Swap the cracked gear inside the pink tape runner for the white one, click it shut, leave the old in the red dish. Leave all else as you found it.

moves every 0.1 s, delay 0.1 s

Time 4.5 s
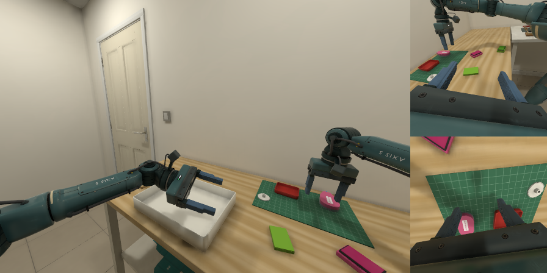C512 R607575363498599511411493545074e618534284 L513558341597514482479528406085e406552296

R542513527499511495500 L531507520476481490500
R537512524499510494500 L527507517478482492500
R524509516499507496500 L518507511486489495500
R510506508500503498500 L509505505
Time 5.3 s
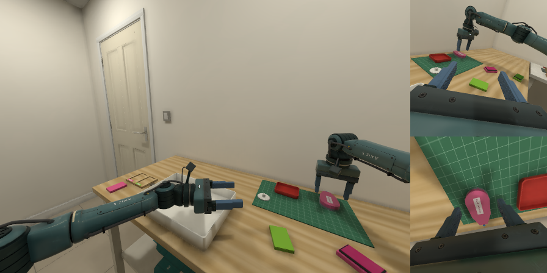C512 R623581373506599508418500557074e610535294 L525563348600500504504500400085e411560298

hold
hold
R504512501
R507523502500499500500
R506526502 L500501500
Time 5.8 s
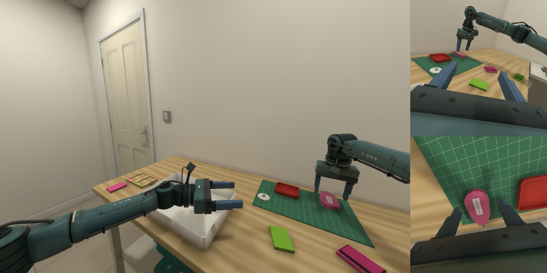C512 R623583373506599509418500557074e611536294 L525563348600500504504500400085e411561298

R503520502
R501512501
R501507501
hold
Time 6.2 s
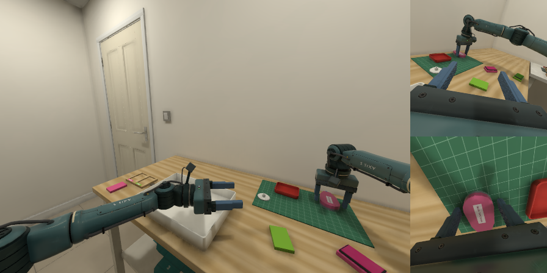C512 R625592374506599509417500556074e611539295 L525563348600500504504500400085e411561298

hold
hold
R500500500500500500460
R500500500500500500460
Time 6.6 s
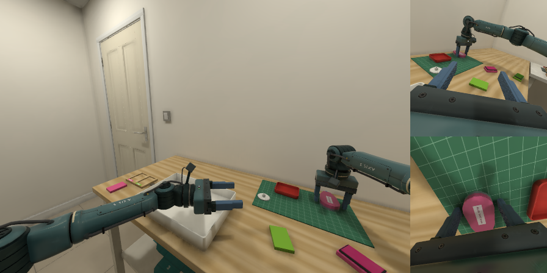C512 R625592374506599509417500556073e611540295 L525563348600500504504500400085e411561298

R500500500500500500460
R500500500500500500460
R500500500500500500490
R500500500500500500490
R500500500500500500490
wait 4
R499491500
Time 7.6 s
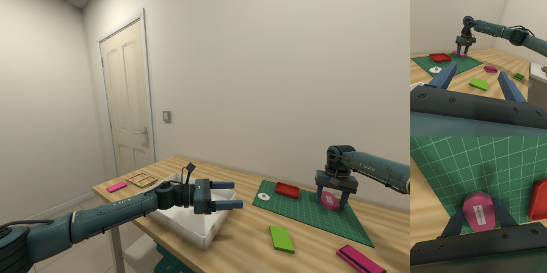C512 R625592374506599509417500556059e611540295 L525563348600500504504500400085e411561298

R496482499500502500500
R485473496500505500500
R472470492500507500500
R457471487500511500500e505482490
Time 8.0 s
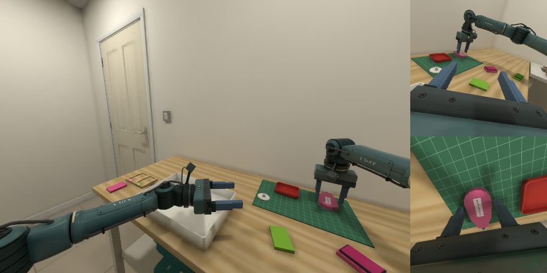C512 R621584373506599508420500560060e611537294 L525563348600500504504500400085e411561298

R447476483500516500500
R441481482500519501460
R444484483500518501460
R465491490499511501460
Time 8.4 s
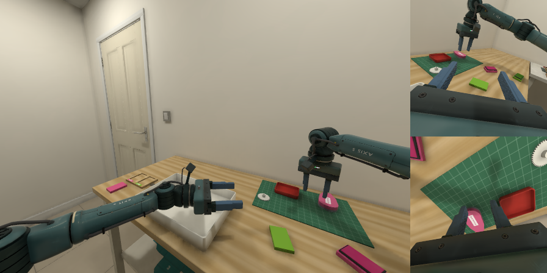C512 R599575366508599507435500576042e612531291 L525563348600500504504500400085e411561298

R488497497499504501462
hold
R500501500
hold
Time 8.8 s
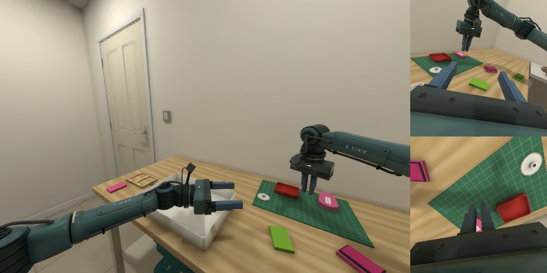C512 R594573365508599506440500580006e611530291 L525563348600500504504500400085e411561298

hold
R511500501500498500540
R523501503500496500540
R540506505500491500540
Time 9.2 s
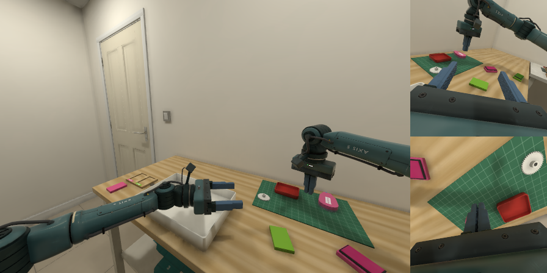C512 R596573365508599506439500579006e612530291 L525563348600500504504500400085e411561298

R549513506500486500540
R546521505500486499540
R536527504500488499540
R520524503500492500536
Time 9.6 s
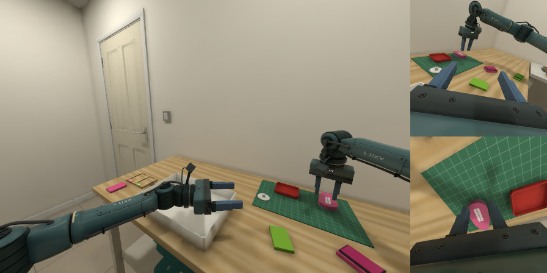C512 R614580367507599508426500567042e614534289 L525563348600500504504500400085e411561298

R509518502500496500500
R501509501
hold
hold
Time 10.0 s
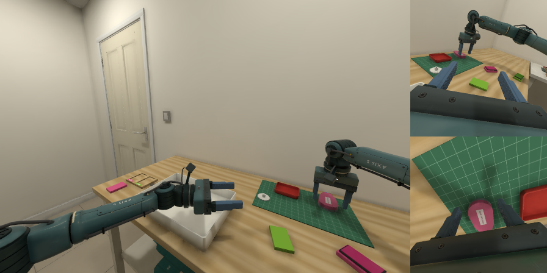C512 R618586368506599508423500563074e616537289 L525563348600500504504500400085e411561298

hold
R508507508
R515513516
R513515515500499500500
R507512509
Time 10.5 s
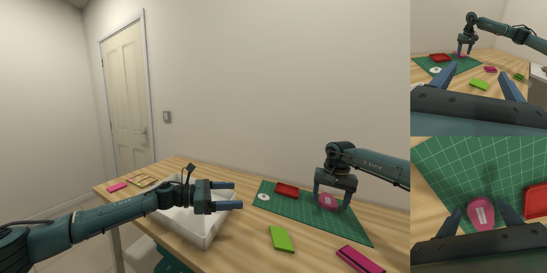C512 R621589371506600508423500563074e613538292 L525563348600500504504500400085e411561298

R503508503
R500505501
hold
hold
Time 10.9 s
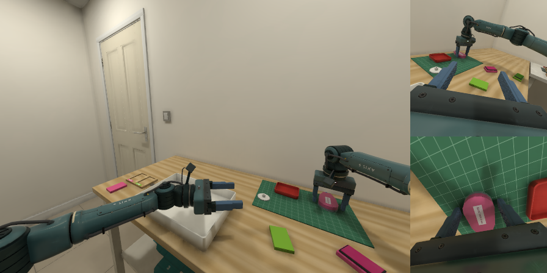C512 R623593373506599508422500563074e612540294 L525563348600500504504500400085e411561298

hold
R500500500500500500460
R500500500500500500460
R500500500500500500460
R500500500500500500460
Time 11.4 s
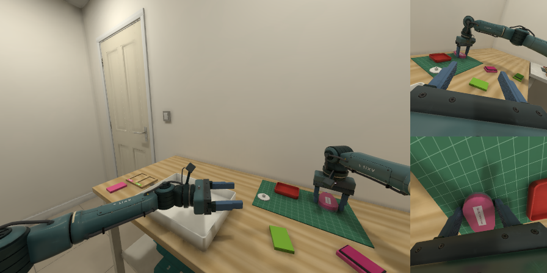C512 R623593373506599508422500563062e612540294 L525563348600500504504500400085e411561298

R500500500500500500490
R500500500500500500490
R500500500500500500490
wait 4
R499491500500501500500
R497482499500502500500
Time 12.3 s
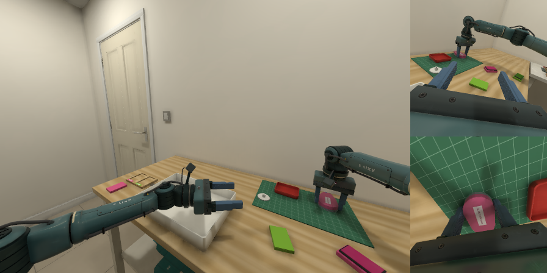C512 R623593373506599508422500563059e612540294 L525563348600500504504500400085e411561298

R486473496500504500500
R474470493500507500500e502485492
R459471488500511500500e503483491
R448475484500514500500
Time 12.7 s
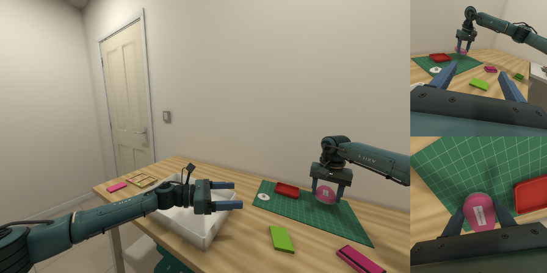C512 R615582371507599508427500569059e612536293 L525563348600500504504500400085e411561298

R441479482500516500500
R440482483500518500500
R439483483500519501500
R438483482500520501500
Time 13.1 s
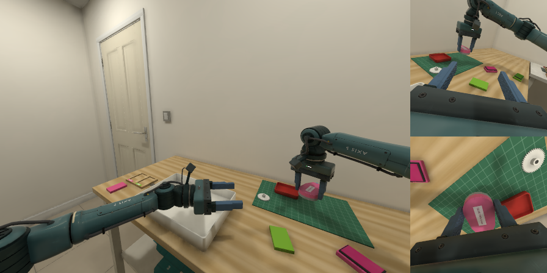C512 R588572363509599506449500586059e611529292 L525563348600500504504500400085e411561298

R439483482500521501500e483483510
R439484482500520501500e479481512
R439483482500519500500e476482513
R440484482500518500500e473483514
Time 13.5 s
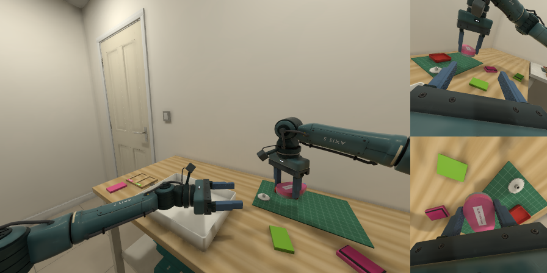C512 R566566357510599503471500596059e605524295 L525563348600500504504500400085e411561298

R442484483500516501500e471483513
R447486484500513501500e472484511
R459489488499509501500
R472493492499506500500
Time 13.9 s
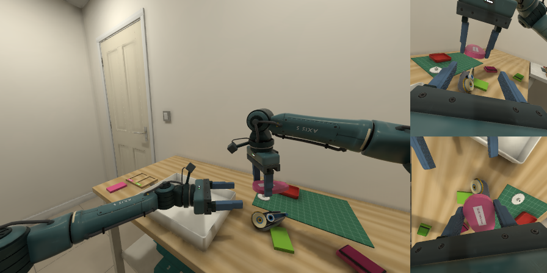C512 R543560350511599501492500600059e594517300 L525563348600500504504500400085e411561298

R483496496
R490497498
hold
R499500499
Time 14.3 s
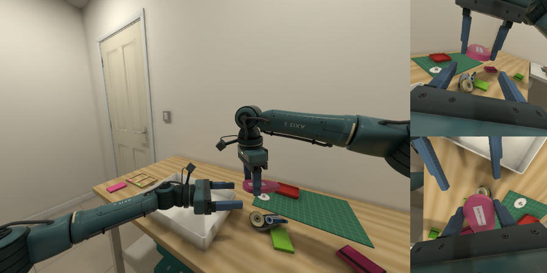C512 R536558348511599500496501600059e588514302 L525563348600500504504500400085e411561298

hold
hold
hold
hold
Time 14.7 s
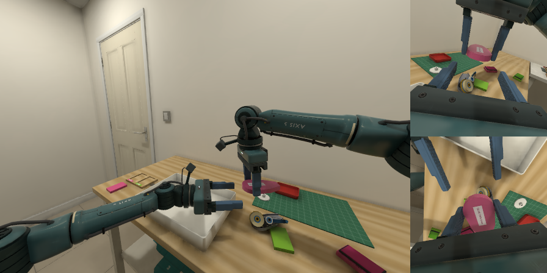C512 R536558348511599500496500600059e588514302 L525563348600500504504500400085e411561298

hold
hold
hold
R509505505 L491500499
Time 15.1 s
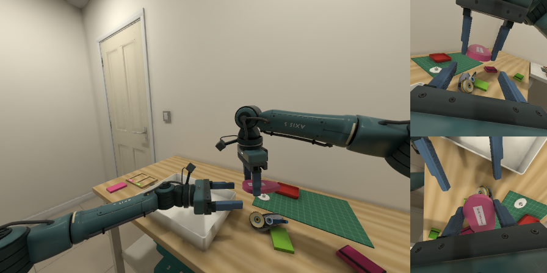C512 R536558348511599500496500600059e588514302 L525563348600500504504500400085e411561298

R519511511 L482500499
R533519518 L477500500
R543525523 L478500499
R550528526501500500500e521517495 L478501499
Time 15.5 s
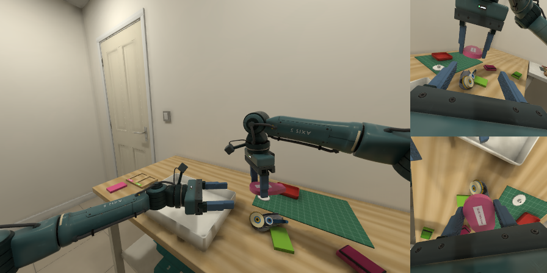C512 R546564353511599500496501600059e592518302 L518563348600500504504500400085e407561296

R553529528e518516495 L478501499
R552529528 L477500499
R551531527 L479500499
R546536525 L486500500
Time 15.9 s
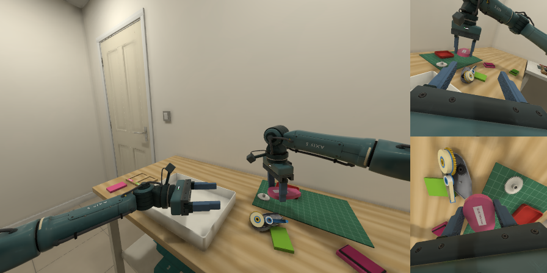C512 R567576365510599500496500600059e599525301 L508563347600500504504500400085e400561292

R538538520
R524535513500499499500
R511527506
R502518502
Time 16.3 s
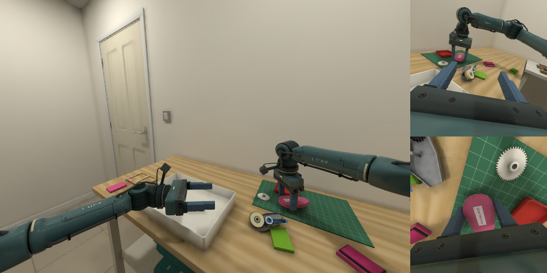C512 R581591372511599500495501600059e601533302 L506563347600500504504500400085e398561291

R500511500
R500505500
hold
hold
R500501500500500500512
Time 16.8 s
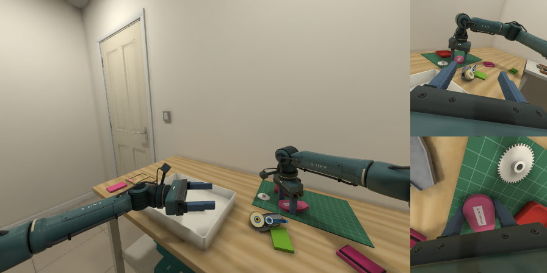C512 R581594372511599500495500600059e602535302 L506563347600500504504500400085e398561291

hold
hold
hold
R500494499
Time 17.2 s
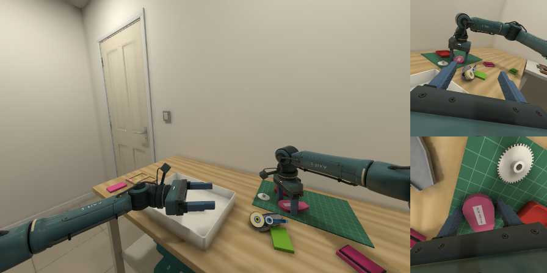C512 R581594372511599500495500600071e602535302 L506563347600500504504500400085e398561291

R499481499
R497472498502502501482
R493474496504505501500
R488481492508511502500e510488488
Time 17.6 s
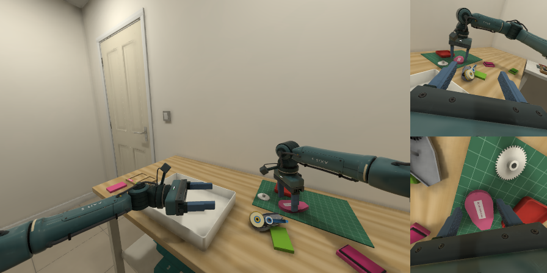C512 R581588372511599501496499600067e602533301 L506563347600500504504500400085e398561291

R480484488513518503500
R475485484516522504500
R473485482517524505500
R473486481518525505500 L500500500
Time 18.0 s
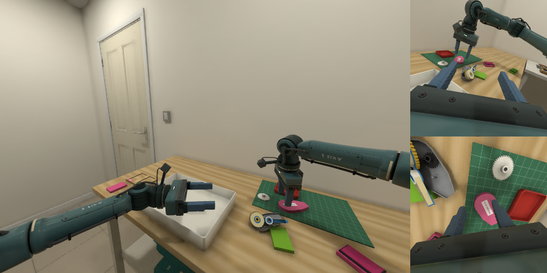C512 R573581367509598515518483597053e607529295 L506563347600500504504500400085e398561291

R473488481518525505500
R472491480517525505500
R469493478517525505500
R466497474517525505500
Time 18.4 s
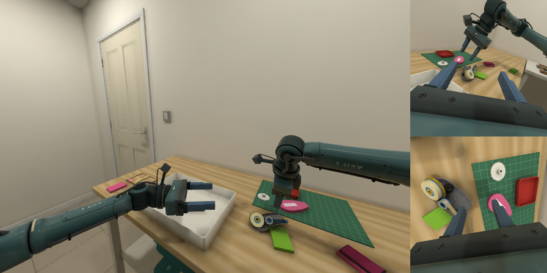C512 R560575358513591539555461574053e611526290 L506563347600500504504500400085e398561291

R463502472518525505500e484486511
R465506472516524505500e476485517
R469507475514521505500e471485519
R478507483511516504500e474491517
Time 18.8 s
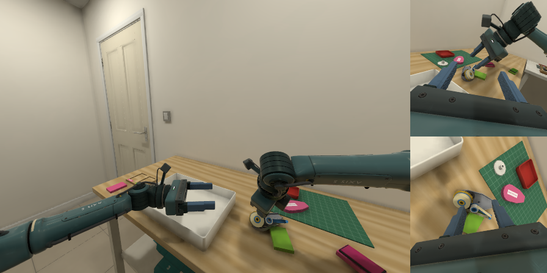C512 R546576347524581554578451540053e602520296 L506563347600500504504500400085e398561291

R488507491507511502500
R494508498503506501500
R497509502
R500512505
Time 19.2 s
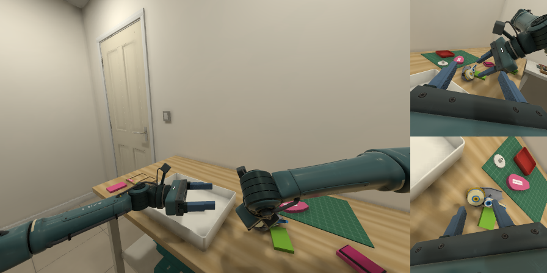C512 R541579343529576558583450524053e596519300 L506563347600500504504500400085e398561291

R501515508
R502512508
R501506504
hold
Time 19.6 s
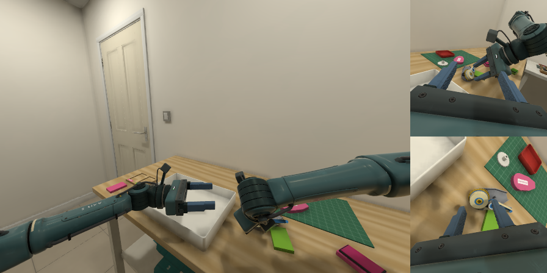C512 R541584346530576557583450524053e596522302 L506563347600500504504500400085e398561291

hold
R502503504499499499500
R503506508499498498500
R503507510499498498500
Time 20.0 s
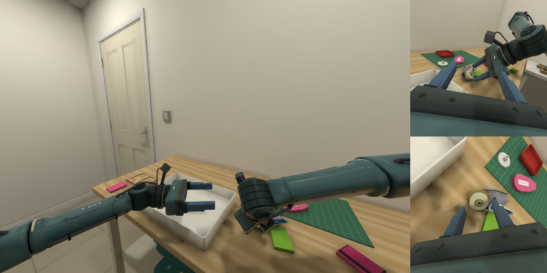C512 R542585347530577557582449525053e596523302 L506563347600500504504500400085e398561291

R502506508
R502506506
R501505505
R501503504
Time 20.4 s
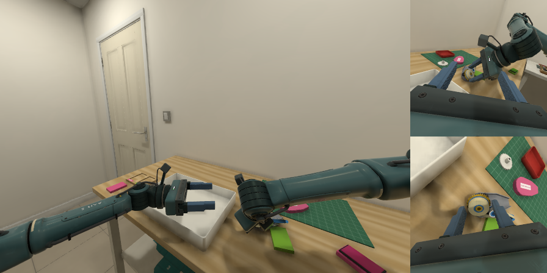C512 R543587350530577557581448527053e596524303 L506563347600500504504500400085e398561291

R500502502
hold
R500501501
R500500500500500500486
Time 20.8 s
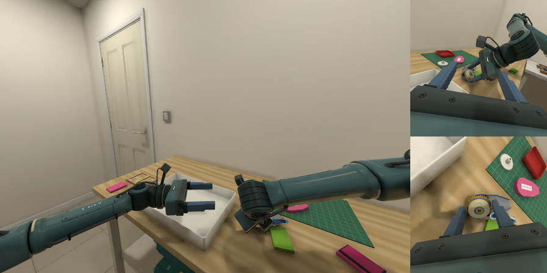C512 R543588351530577557581448527053e596525303 L506563347600500504504500400085e398561291

R500500500
hold
hold
hold
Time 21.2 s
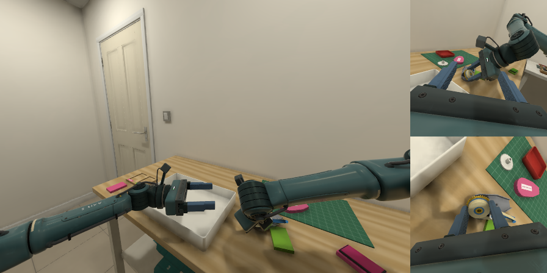C512 R543588351530577557581448527041e596525303 L506563347600500504504500400085e398561291

R500499499
R500498498
R499496496
R499495495
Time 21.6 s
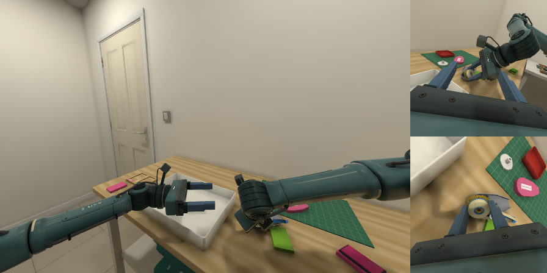C512 R543587351530577557581448527041e596524303 L506563347600500504504500400085e398561291

R499495495
R499495494
R498495494
R498495495
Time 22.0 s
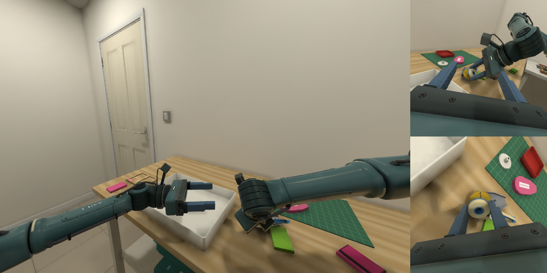C512 R542586348530577557581448527041e596524302 L506563347600500504504500400085e398561291

R499497497
hold
hold
hold
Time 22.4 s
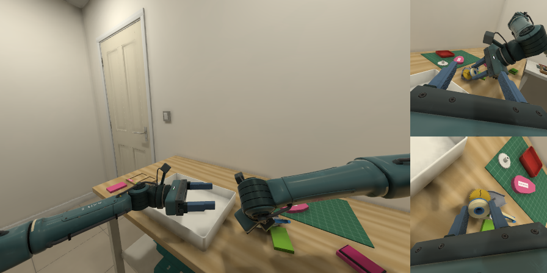C512 R542585347530577557581448527041e596523302 L506563347600500504504500400085e398561291

R500489497495499501500
R500479495491498501500
R501479495491498501500
R504487497492498501500e506493492
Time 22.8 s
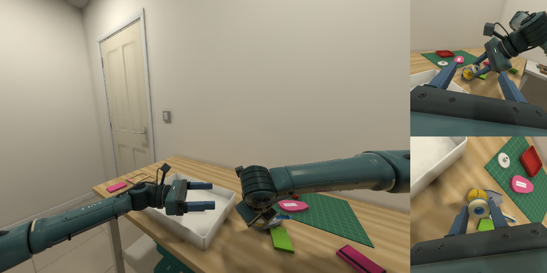C512 R542579346528581551581452532041e597521300 L506563347600500504504500400085e398561291

R509492500492499502500
R515495501490498502500
R530499504485497502500
R544502506479496503500
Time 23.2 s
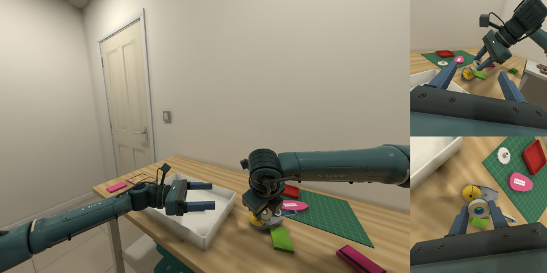C512 R547576346524588540582459541041e601520297 L506563347600500504504500400085e398561291

R552504507475496504500
R553505508476495504500
R553506508479495503500
R554509509483496502500e508509495
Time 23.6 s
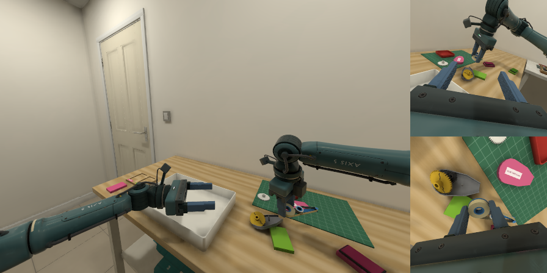C512 R568578349517598510580480556041e611527291 L506563347600500504504500400085e398561291

R553511509486497501500e506507496
R552513510489497501500e504508499
R550515510490498501500e502509501
R547515509491498501500e499508504
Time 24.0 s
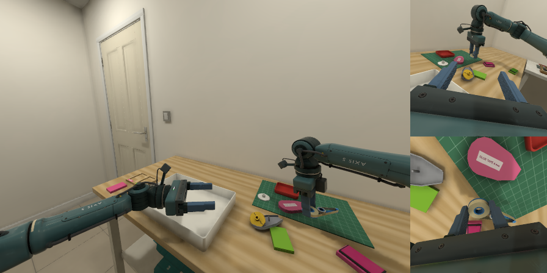C512 R589583352514599492578494562041e613531290 L506563347600500504504500400085e398561291

R534514507494498500500
R519513505497499500500
R508515503
R503517501
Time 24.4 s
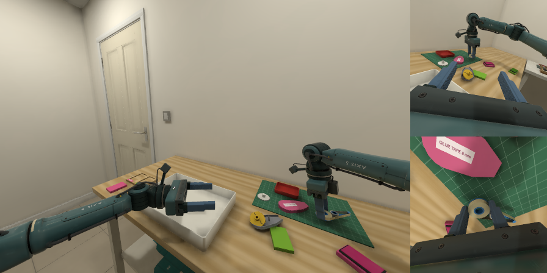C512 R602590355512598484577501563041e613534291 L506563347600500504504500400085e398561291

R501515500
R500510500
hold
R500501500
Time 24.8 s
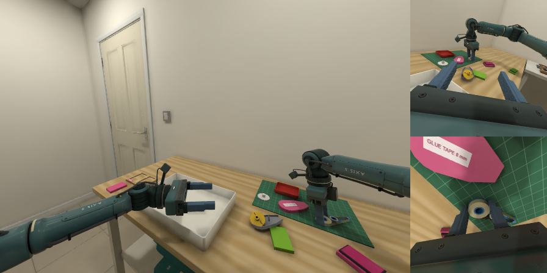C512 R602594355513598484577500564041e613536292 L506563347600500504504500400085e398561291

hold
hold
R500501500500500500511
hold
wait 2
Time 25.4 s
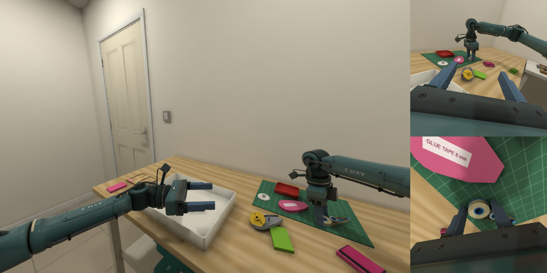C512 R602594355513598484577500564052e613536292 L506563347600500504504500400085e398561291

R500493500
R499480500
R497473500500498500475
R493476499500495501500
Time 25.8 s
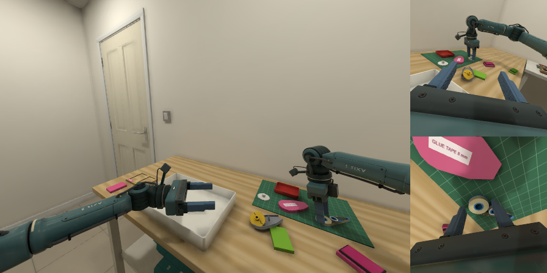C512 R602589355513598484577500564052e613535291 L506563347600500504504500400085e398561291

R487484499501490503500
R478489498502482504500
R471491497503476506500
R466491497504473507500
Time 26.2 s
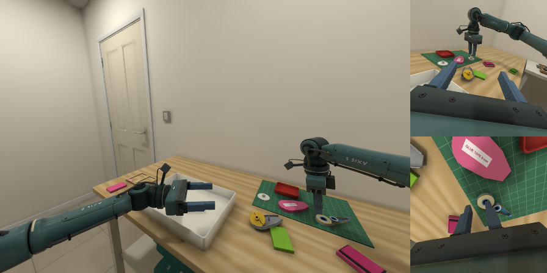C512 R595583354511599488563502577027e613533290 L506563347600500504504500400085e398561291

R465492496504472507500e502496496
R463493496504471507500e500495498
R462493495503471508500
R462494496503471508500
